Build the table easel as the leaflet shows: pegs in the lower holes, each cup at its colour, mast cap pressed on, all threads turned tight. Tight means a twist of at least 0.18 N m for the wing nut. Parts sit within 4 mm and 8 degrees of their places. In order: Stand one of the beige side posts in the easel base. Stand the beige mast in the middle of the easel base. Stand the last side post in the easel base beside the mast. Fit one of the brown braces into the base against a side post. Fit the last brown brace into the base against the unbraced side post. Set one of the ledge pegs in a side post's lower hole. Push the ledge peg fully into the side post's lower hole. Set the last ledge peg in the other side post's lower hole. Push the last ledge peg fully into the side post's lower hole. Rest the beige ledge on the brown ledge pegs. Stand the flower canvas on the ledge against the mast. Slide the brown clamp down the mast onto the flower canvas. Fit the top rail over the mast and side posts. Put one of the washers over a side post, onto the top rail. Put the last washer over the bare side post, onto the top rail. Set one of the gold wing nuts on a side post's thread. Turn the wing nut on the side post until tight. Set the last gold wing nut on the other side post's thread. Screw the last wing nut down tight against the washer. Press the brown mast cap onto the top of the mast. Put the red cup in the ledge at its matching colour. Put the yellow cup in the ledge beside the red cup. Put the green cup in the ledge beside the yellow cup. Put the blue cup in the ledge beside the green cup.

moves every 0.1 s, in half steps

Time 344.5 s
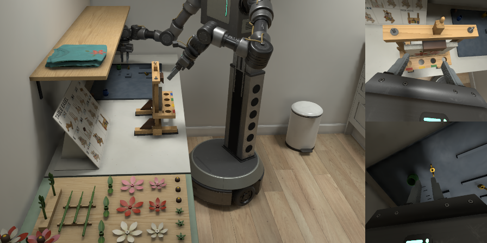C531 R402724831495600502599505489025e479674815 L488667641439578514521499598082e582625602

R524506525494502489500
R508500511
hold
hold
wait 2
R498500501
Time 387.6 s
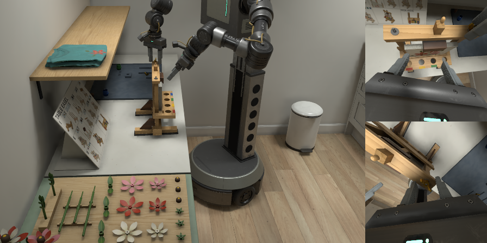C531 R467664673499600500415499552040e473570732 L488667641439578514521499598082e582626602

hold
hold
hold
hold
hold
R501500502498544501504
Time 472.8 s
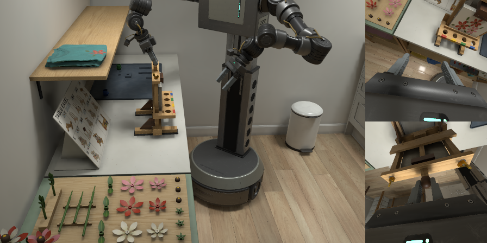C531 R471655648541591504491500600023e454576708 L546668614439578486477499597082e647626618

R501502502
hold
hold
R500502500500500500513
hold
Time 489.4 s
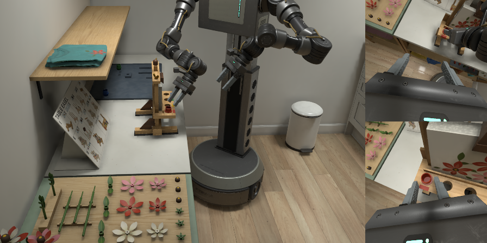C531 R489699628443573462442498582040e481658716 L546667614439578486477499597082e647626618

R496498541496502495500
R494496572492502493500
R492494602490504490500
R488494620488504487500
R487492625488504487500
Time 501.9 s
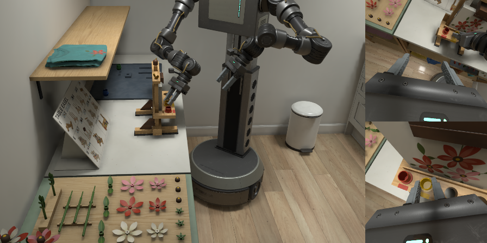C531 R483705641444573461441499581028e472663727 L546667614439578486477499597082e647626618

R500510500
R500500500
hold
hold
hold
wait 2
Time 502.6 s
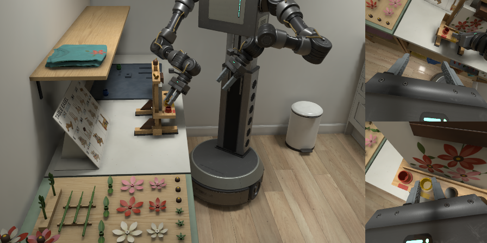C531 R483705641444573461441499581028e472663727 L546667614439578486477499597082e647626618

R498500501500500500512
hold
hold
hold
R501498502
R506492505
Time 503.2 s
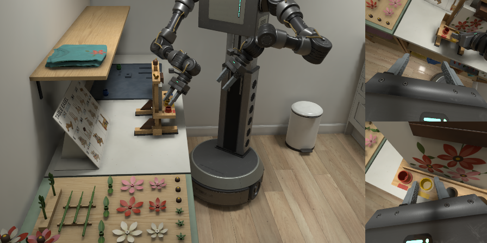C531 R483705641444573461441499581040e472663727 L546667614439578486477499597082e647626618

R512484509
R518476514
R522472516
R520478513
R510486507
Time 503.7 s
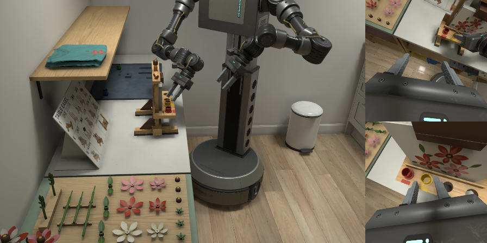C531 R487700644444573460441499581040e474665728 L546667614439578486477499597082e647626618

R504494502
hold
hold
hold
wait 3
R499500508499502498500
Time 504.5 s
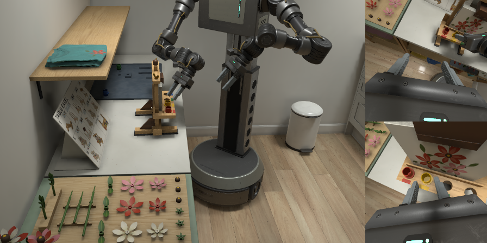C531 R488699644444573461441499581040e474665728 L546667614439578486477499597082e647626618

R497498525496506491500
R493498550491510482500
R486498581484514472500
R480498606482520466500
R471498617483524468500
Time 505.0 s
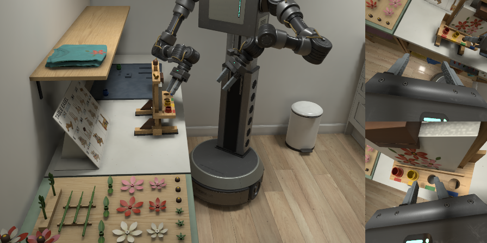C531 R486698660454578458452517586040e472674747 L546668614439578486477499597082e648626618

R462502619487526472500
R454506618491528482500
R444510615497528490500e475500612
R436514611504530495500e471488600
R430516613507530500500e471482595
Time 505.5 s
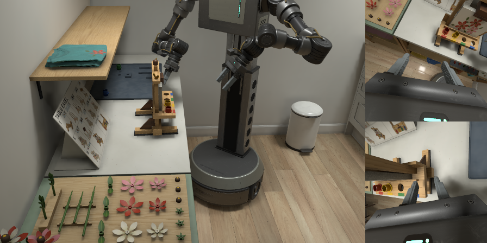C531 R473700691457583464478529593040e468677779 L546667614439578486477499597082e648626618

R429516612510530503500e471476590
R427516613510530503500
R429516612510530503500
R429516612510528503500
R430516613510530503500
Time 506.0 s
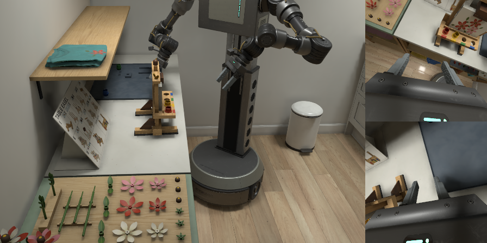C531 R454704720448584483503521598040e462670804 L546667614439578486477499597082e648626618

R430516613510530503500
R430514613510530503500
R432514612510530503500
R430516613510530503500
R430516613510530503500
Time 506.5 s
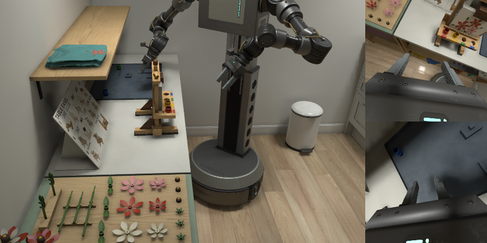C531 R436708750445584504529514595040e463659825 L546667614439578486477499597082e648626618

R430516613510530503500e527480555
R432516612510530503500e537492545
R432516612510530503500e548506534
R433516614510530503500e554518522
R435516612510528503500e553526510
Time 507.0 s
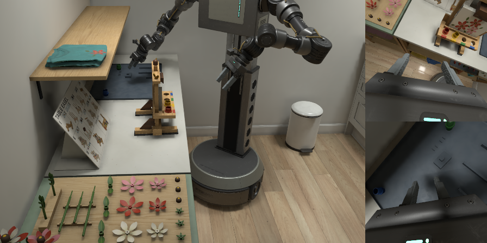C531 R418712780448582525553507584040e475660835 L546667614439578486477499597082e648626618

R433516614510530503500
R433516614510530503500
R433516611510530503500
R433516611510530503500
R437516608510528503500
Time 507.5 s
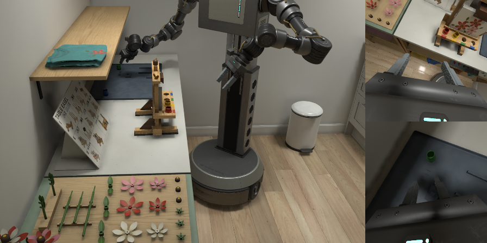C531 R403715807455579543572503570040e484668831 L546667614439578486477499597082e647626618

R440516606510528503500
R446514594508526501500
R459512571506518501500
R476508541503510500500
R491504517
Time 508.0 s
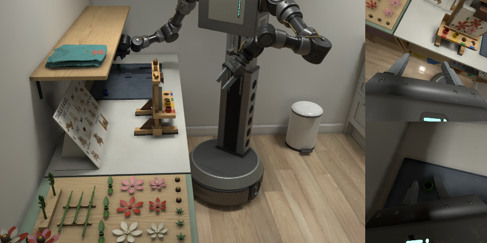C531 R389719831465575557585500552040e479670825 L546667614439578486477499597082e647626618

hold
hold
hold
hold
hold
R500502497
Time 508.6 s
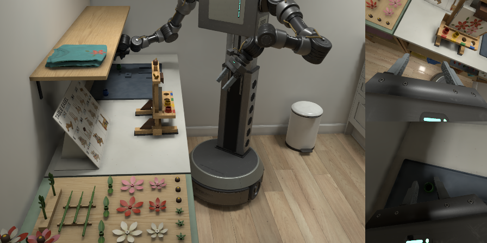C531 R388719832465575557585500552040e479670825 L546667614439578486477499597082e647626618

hold
hold
hold
R500504500
R500508500
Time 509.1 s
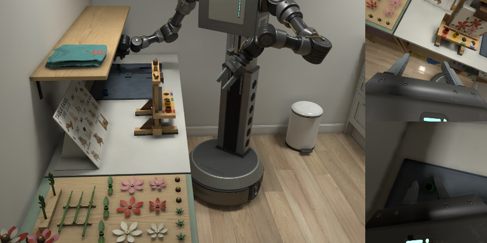C531 R388719831465575557585500552040e479670824 L546667614439578486477499597082e647626618

R500516500
R500522500e501508484
R501530502501500502500e501510482
R503534500
R502536499
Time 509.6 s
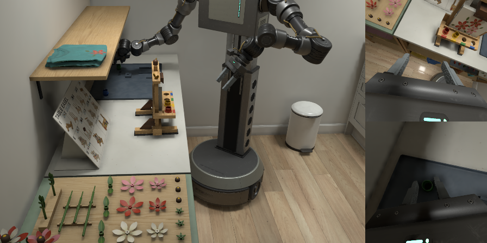C531 R388727831465574557585500552040e479672821 L546668614439578486477499597082e648626618

R500532500
R500524500
R500514500
R500506500
R500502500500500500495
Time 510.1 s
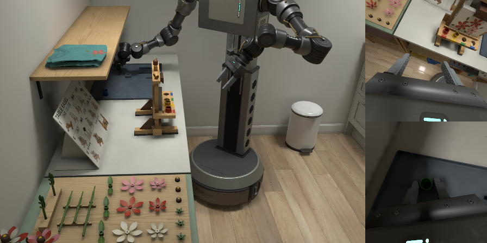C531 R388731831465574557585500552040e479673818 L546667614439578486477499597082e648626618

hold
hold
hold
hold
R501500502500500500495
hold
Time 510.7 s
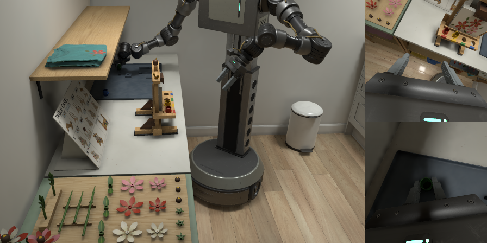C531 R388731832465574557585500552030e479673818 L546667614439578486477499597082e647626618

R500500500500500500495
hold
hold
hold
R500500500500500500495
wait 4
R501498502
hold
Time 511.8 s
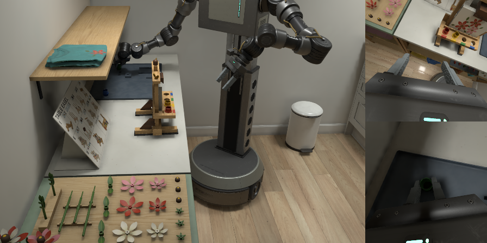C531 R389731832465574557585500552028e479673818 L546667614439578486477499597082e647626618

hold
hold
R500492500
R502484499
R500468497
R504456492500498500500
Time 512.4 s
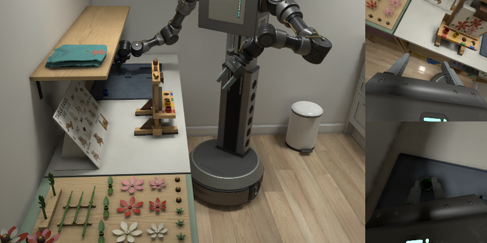C531 R389728831465574557585500552028e479672820 L546667614439578486477499597082e647626618

R514452479499494498500
R525454461497488500500
R538460438496482498500
R548470421496476498500
R556478405493472498500
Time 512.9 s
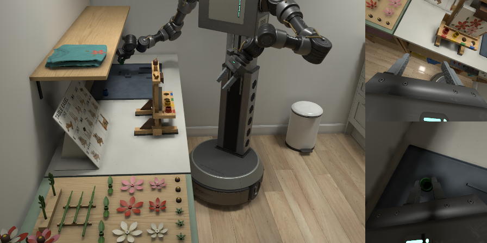C531 R398716816457576549576501565028e483668830 L546667614439578486477499597082e647626618

R561482396493468498500
R565484390493468498500
R565484393493468498500e469464526
R565484393492468496500e456464515
R565484390492468496500e445464504
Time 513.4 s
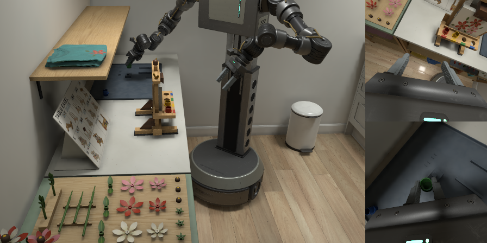C531 R413712791448579532557504582028e478659838 L546667614439578486477499597082e647626618

R565484390494466495500e438466492
R566484392494466495500e439474479
R567484389492468496500e445486467
R568482388492468496500e456502458
R567482389492468496500e472520451
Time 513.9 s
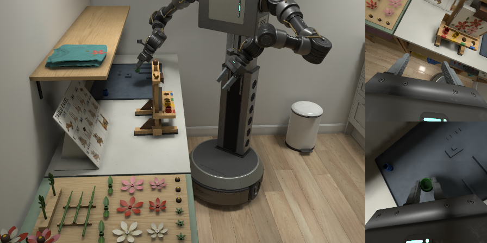C531 R432707760443582510528508596028e461652832 L546667614439578486477499597082e647626618

R570484387492466496500e484534442
R569484390492468496500e494544436
R571482388492468496500e501550429
R568482388492466496500e509554426
R568482388493466498500e514554419
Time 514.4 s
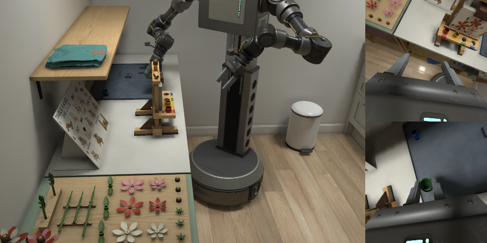C531 R450702731446583488499513599028e459662815 L546668614439578486477499597082e647626618

R571482388493466498500
R571482388492468496500
R571482391492468496500
R571482391493468498500
R570482394493468498500
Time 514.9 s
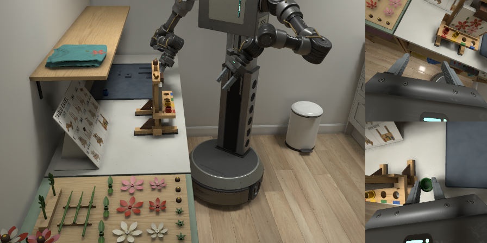C531 R468698703454583469471519594028e465675791 L546667614439578486477499597082e647626618

R569482395492468496500
R565482403492470496500
R557486414494474499500
R538492428498480504500
R517498439503488510500
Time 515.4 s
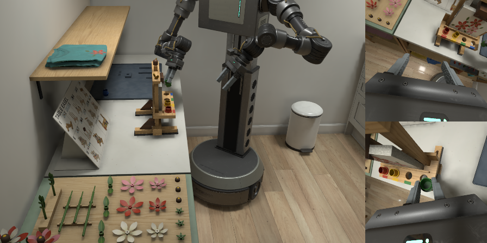C531 R482694680462582456450522584028e473680770 L546667614439578486477499597082e647626618

R505506424507492522500
R499510406513492533500
R496510405513492533500
R500508420511494527500
R499510453505496516500
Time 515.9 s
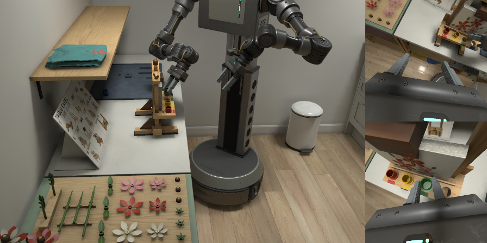C531 R482697658444573461443500582028e468670743 L546668613439578486477499597082e647626618

R499512483502498506500
R500514500
R500514503500500500500
hold
hold
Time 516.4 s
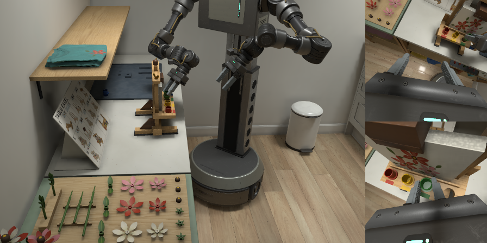C531 R481700657443573461442498582028e468668740 L546667614439578486477499597082e647626618

hold
hold
hold
hold
R500504500
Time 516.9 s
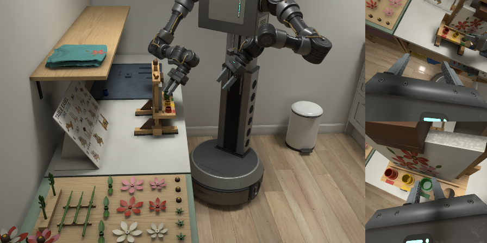C531 R481700657443573461442498582028e468668740 L546667614439578486477499597082e648626618

R500508500
R500510500
R500510500
R500510500502498499500
R500510500
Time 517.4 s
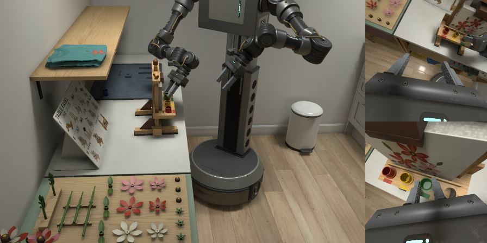C531 R481703657444573461442498581028e467668740 L546667614439578486477499597082e648626618

R500512500
R500512500
R500496500
hold
hold
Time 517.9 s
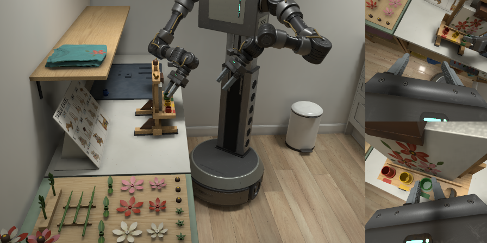C531 R481703657444573461441498581028e468668740 L546667614439578486477499597082e648626618

hold
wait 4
R500502500
R500506500
R500508500
R498508501
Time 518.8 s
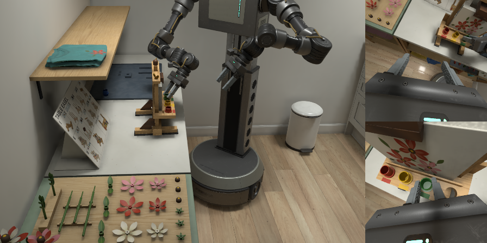C531 R481704657444573461442498581028e467668740 L546667614439578486477499597082e648626618

R498508501
R500508500499502498500
R500508500
R500510500500500500500
R500500500500500500500
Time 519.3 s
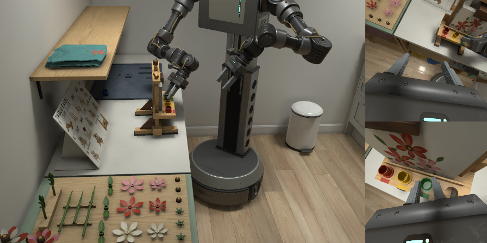C531 R481705657443573461442499582028e467667740 L546667614439578486477499597082e647626618

hold
hold
hold
hold
hold
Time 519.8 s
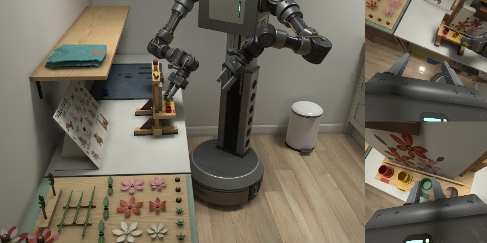C531 R481705657444573461442499582028e467667740 L546667614439578486477499597082e648626618

R500500500500500500512
hold
hold
hold
hold
R500494503
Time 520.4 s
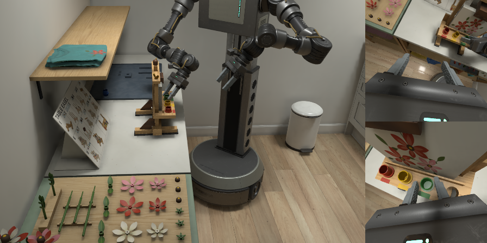C531 R482705657444573461442499582040e467667740 L546667614439578486477499597082e648626618

R501486502
R508474501
R513464500
R511466502
R508476501
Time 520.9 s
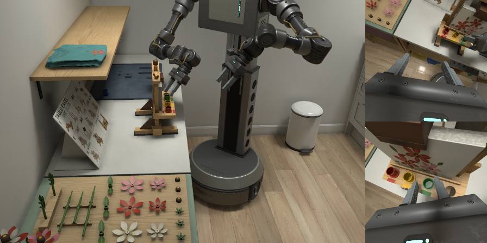C531 R483699657444573461442499582040e469669740 L546667614439578486477499597082e647626618

R503488500
R500494500
hold
hold
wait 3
R500500500500500500503
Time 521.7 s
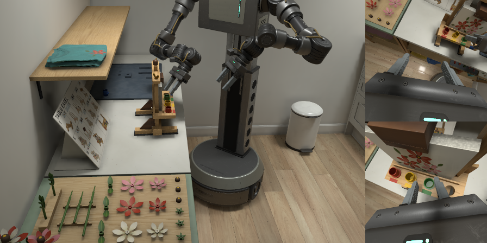C531 R484697657444573461442499582040e470669739 L546667614439578486477499597082e648626618

R500500513500500497500
R500502530498502494500
R500504560496506488500
R501506587491508482500
R494508605491512479500
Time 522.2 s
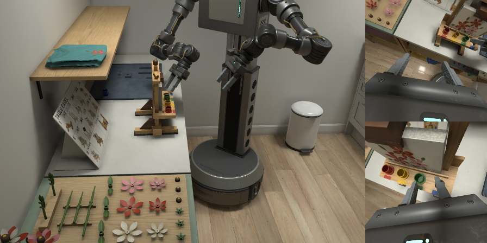C531 R484698668449576461445506583043e469673751 L546668613439578486477499597082e648626618

R482510609491516479500
R464512598495520484500
R443516586497522490500
R419520569501526494500e468484580
R401522558503530500500e470480563
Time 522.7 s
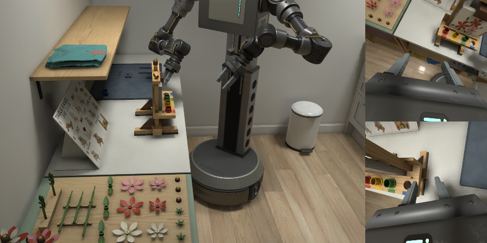C531 R475701691453581465460517590043e463675778 L546667614439578486477499597082e648626618

R388522550505532504500e476482548
R382524547508534504500
R381522545509534506500
R381522545508534507500
R378522545508534507500
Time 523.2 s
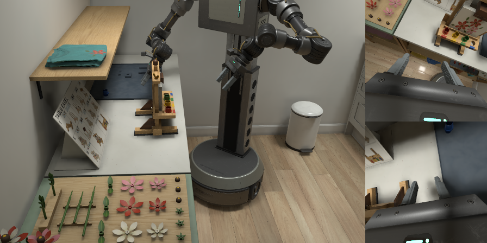C531 R442707705442581487492510599043e459671788 L546667614439578486477499597082e648626618

R383524544506534505500
R383524544506534505500
R381522545508534507500
R383522544508532507500
R383522544508534507500
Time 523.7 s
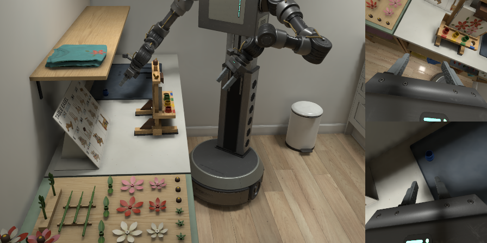C531 R411714718438578511522503598043e456669788 L546667614439578486477499597082e648626618

R389520542506532505500
R393520541506530505500
R414516533505524504500
R440510520502518503500
R472504509501510502500
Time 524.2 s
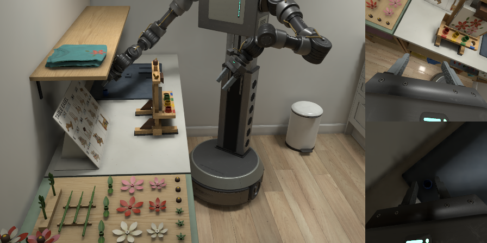C531 R386719727441575530545500589043e451665781 L546667614439578486477499597082e648626618

R490500503
hold
hold
R502504499
R502510499
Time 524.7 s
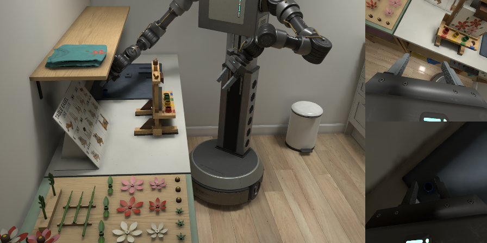C531 R385719728441575531546500589043e451665780 L546667614439578486477499597082e647626618

R502516499
R500524500500498500500
R502530499
R502536499
R502536499500498503500
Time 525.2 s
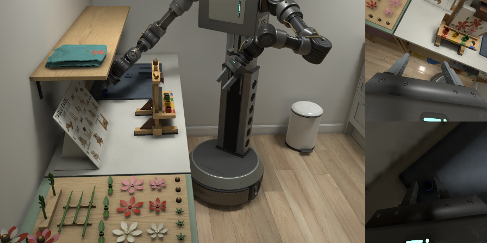C531 R385725727441574530545500589043e451666778 L546667614439578486477499597082e647626618

R503534500
R501524502
R500514500
R500506500
R500502500500500500495
